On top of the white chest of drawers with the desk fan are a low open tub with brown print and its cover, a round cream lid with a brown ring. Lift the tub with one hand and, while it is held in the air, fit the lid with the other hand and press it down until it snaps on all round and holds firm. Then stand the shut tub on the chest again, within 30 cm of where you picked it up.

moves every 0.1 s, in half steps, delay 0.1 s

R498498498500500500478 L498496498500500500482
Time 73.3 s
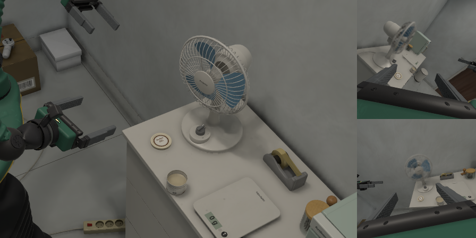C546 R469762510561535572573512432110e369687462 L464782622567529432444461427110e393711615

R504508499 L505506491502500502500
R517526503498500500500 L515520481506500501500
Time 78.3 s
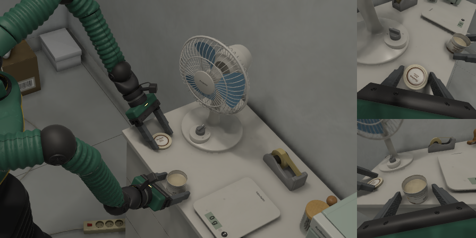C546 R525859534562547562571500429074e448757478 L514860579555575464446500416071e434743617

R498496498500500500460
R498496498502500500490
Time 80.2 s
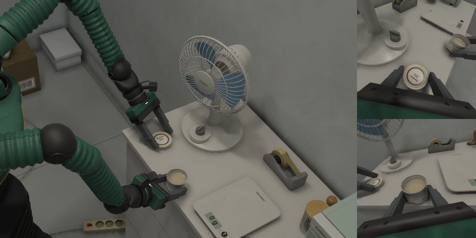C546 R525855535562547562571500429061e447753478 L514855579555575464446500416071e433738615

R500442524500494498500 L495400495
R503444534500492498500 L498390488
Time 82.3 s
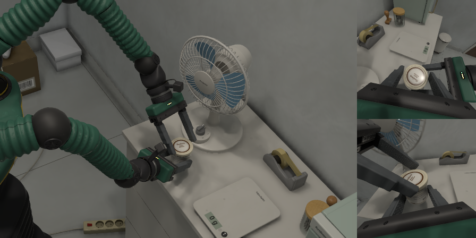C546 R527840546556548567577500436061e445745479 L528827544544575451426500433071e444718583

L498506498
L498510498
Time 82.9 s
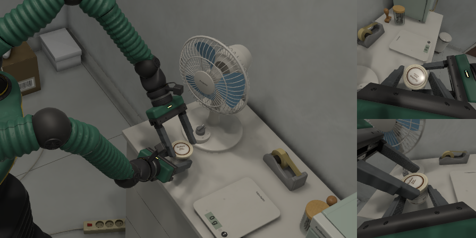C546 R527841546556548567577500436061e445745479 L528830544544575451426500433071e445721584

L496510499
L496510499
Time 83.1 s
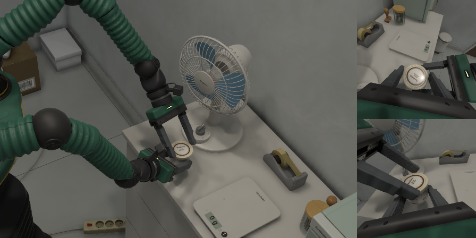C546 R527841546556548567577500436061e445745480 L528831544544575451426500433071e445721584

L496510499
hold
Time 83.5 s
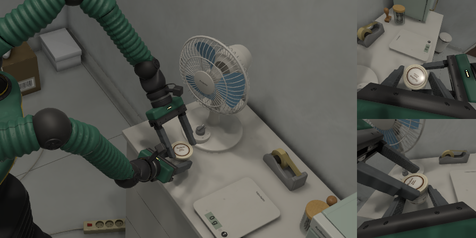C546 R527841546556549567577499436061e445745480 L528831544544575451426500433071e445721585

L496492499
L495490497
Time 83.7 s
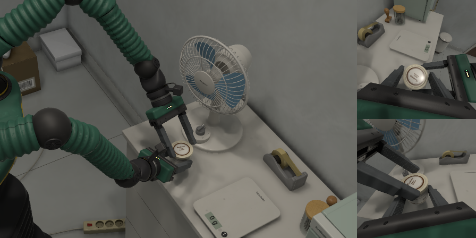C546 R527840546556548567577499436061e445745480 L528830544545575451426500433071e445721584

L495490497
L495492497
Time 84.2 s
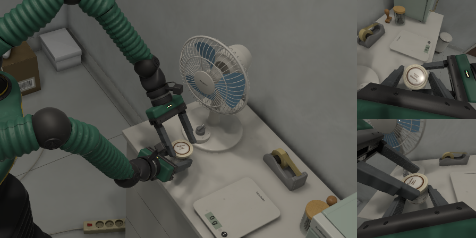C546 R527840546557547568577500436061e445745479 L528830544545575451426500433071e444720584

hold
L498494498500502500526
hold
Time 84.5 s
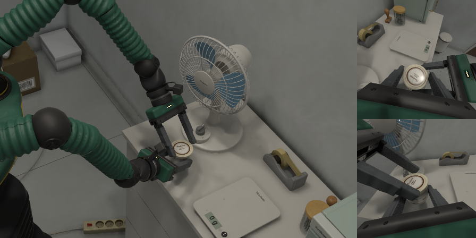C546 R527840546557547567577500436061e445745479 L528829544544575451426500433076e445720584

L496494499500500502500
hold
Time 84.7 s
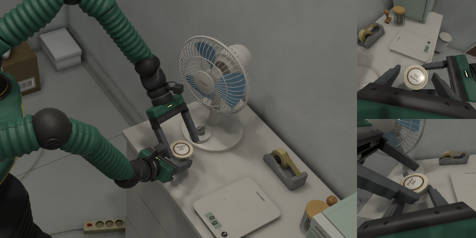C546 R527840546557547567577499436061e445745479 L528829544544575451426500433097e445720583

hold
hold
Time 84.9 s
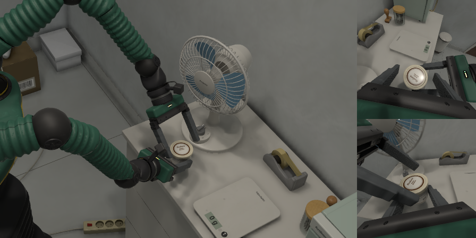C546 R527840546557547567577499436061e445745479 L528829544544576451426500433097e445720583

R496506499 L491492506500500500513
R498526498500500500500 L481482517
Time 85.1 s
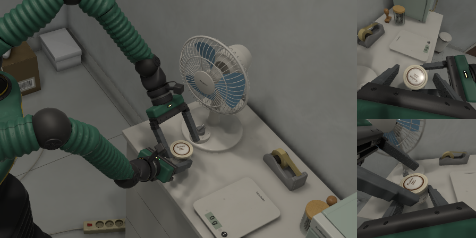C546 R527841546557547567577499436061e445745480 L527829545544576451426500433104e444719583

R498548498 L468470529
R498562498 L460462541
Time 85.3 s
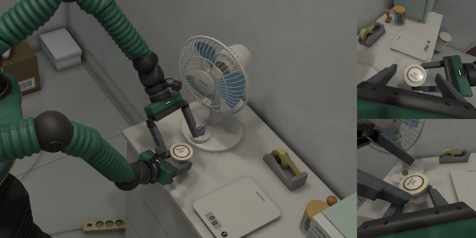C546 R527846546556548568577500436061e446750480 L525826548544576451426500433110e441716584

R496560499 L455458546
R496546499 L453456546
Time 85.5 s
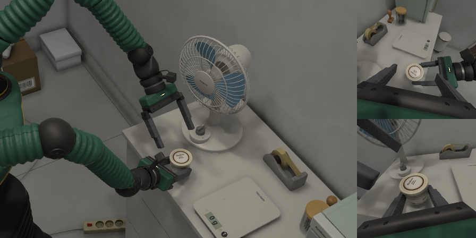C546 R527853546556548568577500436061e447757480 L520822553544575451426500433110e437712586

R496532499 L458460539
R495520497 L466470530
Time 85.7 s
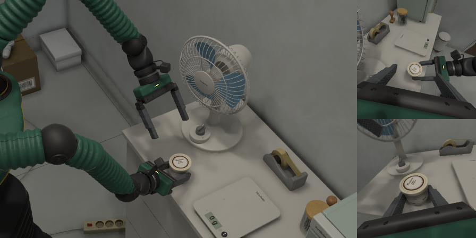C546 R527857546556548568577500436061e448760481 L516818557544575451426500433110e432709586

R497510496 L479482518
L491490506
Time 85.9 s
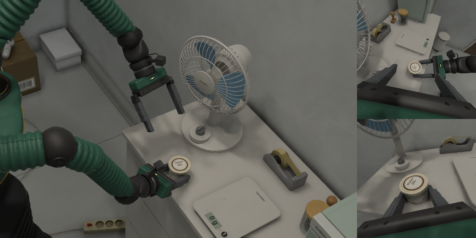C546 R527859546557547567577499436061e448762481 L514816560544575451426500433110e430707586

hold
R498498498
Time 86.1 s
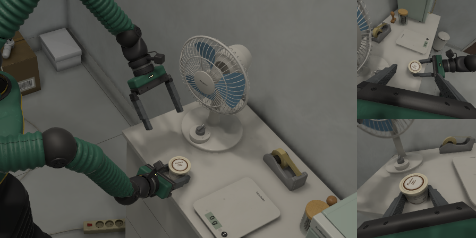C546 R527859546557547568577499436061e448762481 L514816560544576451426500433110e430707586

L498498498
hold
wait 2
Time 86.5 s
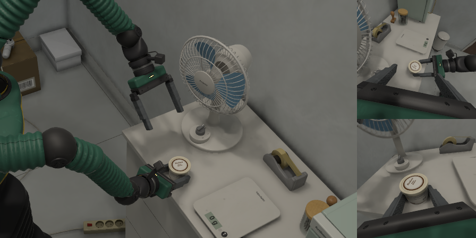C546 R527859546557547567577499436061e448762481 L514816560544576451426500433110e430707586

L498498500
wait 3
R498498498498500500533
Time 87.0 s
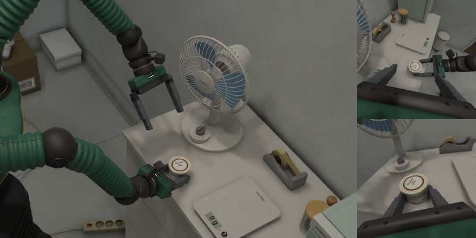C546 R527859546557547567577499436061e448762481 L514816560544576451426500433110e430707586

hold
hold
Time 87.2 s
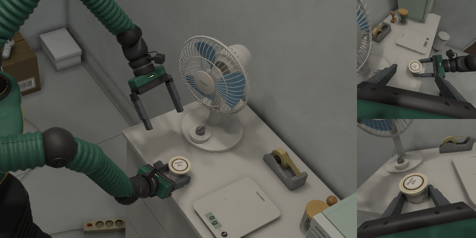C546 R527859546557548567577499436080e448762481 L514816560544576451426500433110e430707586

hold
hold
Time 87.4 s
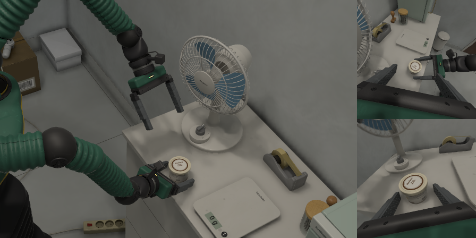C546 R527859546556548567577499436094e448762481 L514816560544576451426500433110e430707586

hold
R493490493 L498496498
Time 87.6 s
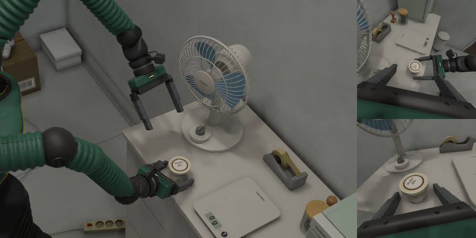C546 R527859546556548567577499436094e448762481 L514816560544576451426500433110e430707586

R485478482
R475462470500500500516e499454492
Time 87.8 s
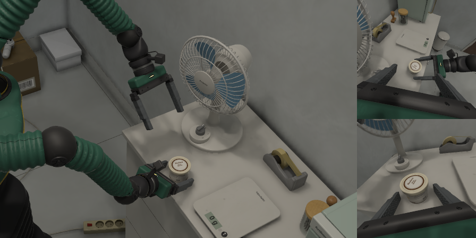C546 R526857545557548567577499436094e448759480 L514816560544576451426500433110e430707586

R465446461e494434489
R465432459
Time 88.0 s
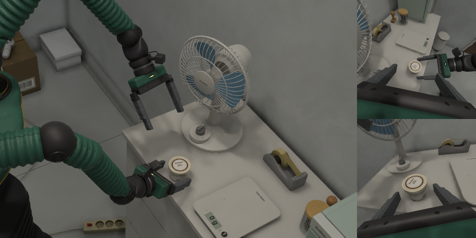C546 R522852541557548567577499436094e447752479 L514816560544576451426500433110e430707586

R470428464
R477436471
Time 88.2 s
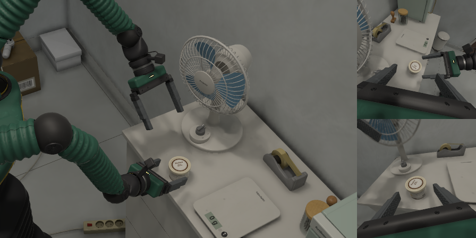C546 R519845537557548567577499436101e445743477 L514816560544576451426500433110e430707586

R483452481
R490470489
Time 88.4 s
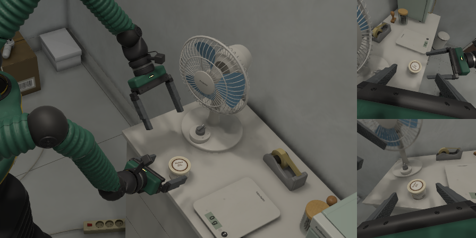C546 R517840535557548567577499436110e444738475 L514816560544576451426500433110e430707586

R495484495
hold
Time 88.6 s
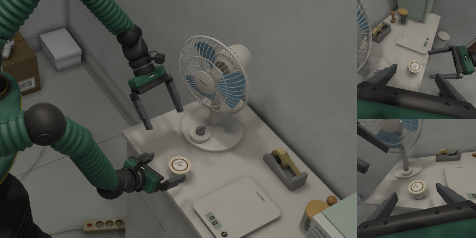C546 R517838534556548567577499436110e443736475 L514816560544576451426500433110e430707586

hold
hold
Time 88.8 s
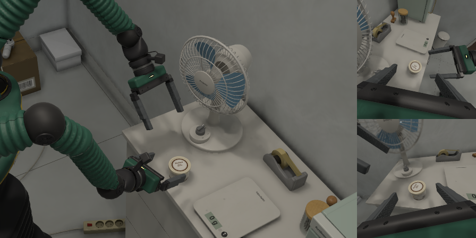C546 R517838534556548567577499436110e443736475 L514816560544576451426500433110e430707586

hold
hold
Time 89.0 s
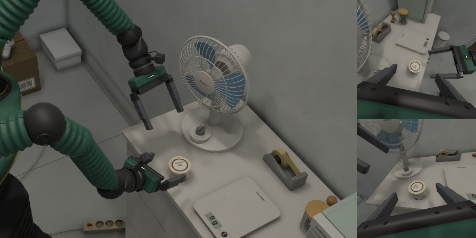C546 R517838534556548567577499436110e443736475 L514816560544576451426500433110e430707586

hold
hold
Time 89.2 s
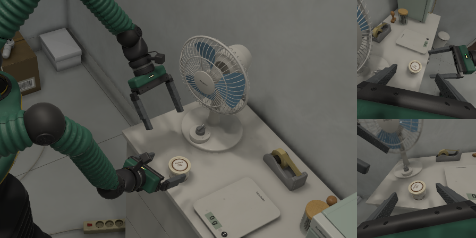C546 R517838534556548567577499436110e443736475 L514816560544576451426500433110e430707586

hold
hold
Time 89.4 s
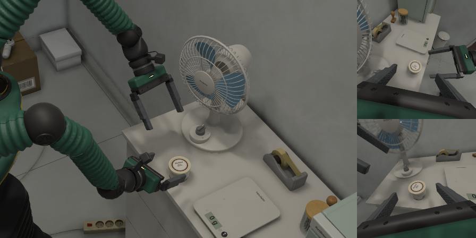C546 R517838534556548567577499436110e443736475 L514816560544576451426500433110e430707586

done
